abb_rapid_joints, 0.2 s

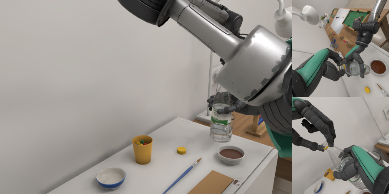R joints 59 20 -76 86 -123 2 -102, 510 197 170, -17 97 -18, 98 19 9, 48, tips 15 12 124, 21 76 126, 4 73 125, -12 77 122, -28 90 109. L joints -28 132 37 116 101 -36 1, 511 166 259, 21 20 -96, -63 78 2, 17, tips 14 -30 124, 23 -60 125, 5 -63 125, -10 -43 56, -22 -42 51. Torso joints 260. Camera -345 477 548, 93 -6 -36, -7 -100 -2
T_ROB_R: MoveAbsJ [58.7,20.0,-75.8,86.5,-122.9,2.4,-102.4], vmax, fine, tool0;
T_ROB_R: g_MoveTo 47.5;
T_ROB_R: Set_thumb [15.2,12.2,124.4];
T_ROB_R: Set_index [20.8,76.5,125.6];
T_ROB_R: Set_middle [4.2,72.9,125.3];
T_ROB_R: Set_ring [-12.3,76.8,121.8];
T_ROB_R: Set_little [-27.9,90.5,108.8];
T_ROB_L: MoveAbsJ [-27.9,131.5,37.5,115.9,100.9,-36.3,0.8], vmax, fine, tool0;
T_ROB_L: g_MoveTo 16.7;
T_ROB_L: Set_thumb [14.1,-29.6,123.6];
T_ROB_L: Set_index [23.4,-59.8,125.0];
T_ROB_L: Set_middle [5.3,-62.8,125.3];
T_ROB_L: Set_ring [-10.3,-43.1,56.1];
T_ROB_L: Set_little [-22.1,-42.3,50.8];
Set_torso [259.6];

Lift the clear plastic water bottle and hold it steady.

T_ROB_R: MoveAbsJ [58.4,19.4,-75.5,86.1,-123.1,2.5,-102.6], vmax, fine, tool0;
T_ROB_R: g_MoveTo 43.2;
T_ROB_R: Set_thumb [15.2,11.7,124.4];
T_ROB_R: Set_index [20.8,70.4,125.6];
T_ROB_R: Set_middle [4.2,67.9,125.3];
T_ROB_R: Set_ring [-12.3,78.2,121.7];
T_ROB_R: Set_little [-27.8,90.7,108.9];
T_ROB_L: MoveAbsJ [-27.7,131.5,37.5,116.0,100.9,-36.4,0.9], vmax, fine, tool0;
T_ROB_L: g_MoveTo 2.2;
T_ROB_L: Set_thumb [15.7,-54.7,113.8];
T_ROB_L: Set_index [21.4,-48.0,120.7];
T_ROB_L: Set_middle [6.0,-48.7,118.9];
T_ROB_L: Set_ring [-10.6,-42.5,55.9];
T_ROB_L: Set_little [-21.7,-42.2,50.7];
